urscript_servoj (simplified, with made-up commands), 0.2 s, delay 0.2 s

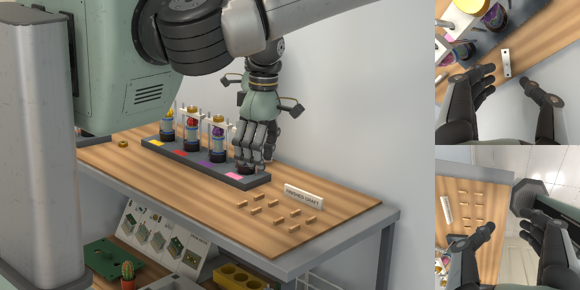R joints 110 31 -112 138 -70 5 2, 339 -129 1058, -4 -2 -100, -98 -21 4, 44, tips 0 -32 145, 23 29 146, 0 30 147, -23 29 146. L joints 90 15 -115 45 -72 20 -8, 676 209 971, -3 -4 -100, 65 75 -5, 44, tips 0 31 145, 23 -29 147, 0 -30 147, -23 -29 147. Torso joints 854. Base. Camera -599 -998 1578, 64 68 -36, 73 -68 1
right: servoj([1.9184, 0.5425, -1.9524, 2.4117, -1.2281, 0.0914, 0.0405])
right: rq_move(167)
right: set_thumb([0.000, -0.032, 0.145])
right: set_index([0.023, 0.029, 0.146])
right: set_middle([0.000, 0.030, 0.147])
right: set_ring([-0.023, 0.029, 0.146])
left: servoj([1.5687, 0.2608, -2.0028, 0.7895, -1.2559, 0.3496, -0.1382])
left: rq_move(167)
left: set_thumb([0.000, 0.031, 0.145])
left: set_index([0.023, -0.029, 0.147])
left: set_middle([0.000, -0.030, 0.147])
left: set_ring([-0.023, -0.029, 0.147])
set_torso([0.854])
set_base([0.000, 0.000, 0.0000])

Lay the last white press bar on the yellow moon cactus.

right: servoj([1.9183, 0.5426, -1.9521, 2.4127, -1.2278, 0.0914, 0.0415])
right: set_middle([0.000, 0.030, 0.146])
left: servoj([1.4245, 0.0901, -2.0786, 0.4753, -1.1739, 0.4148, -0.0865])
left: rq_move(166)
left: set_thumb([0.000, 0.032, 0.145])
left: set_index([0.023, -0.030, 0.147])
left: set_middle([0.000, -0.031, 0.147])
set_base([0.000, 0.000, -0.0005])
